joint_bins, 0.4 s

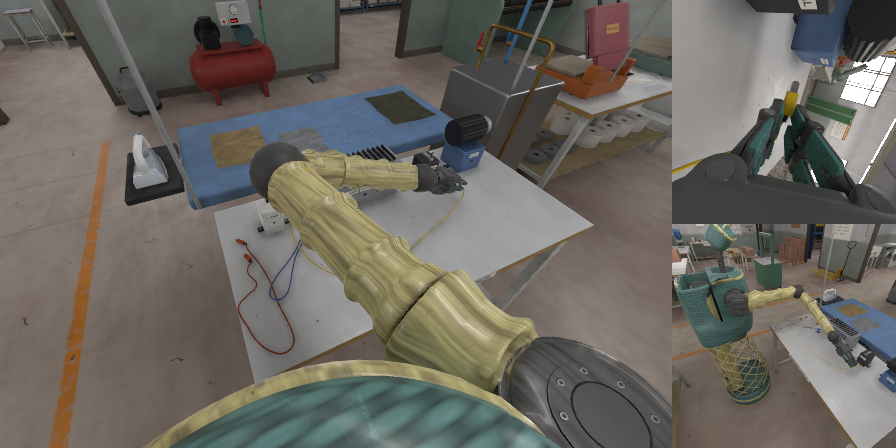R joints 87 -13 -66 99 -34 4 45, 660 -774 90, 9 -89 -45, -3 -46 89, 13. Torso joints 740. Base. Head -26 47. Camera 122 -35 738, 61 -30 -73, -44 -90 0

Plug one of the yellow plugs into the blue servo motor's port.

74 147 82 93 155 117 139 15 128 128 128 128 128 128
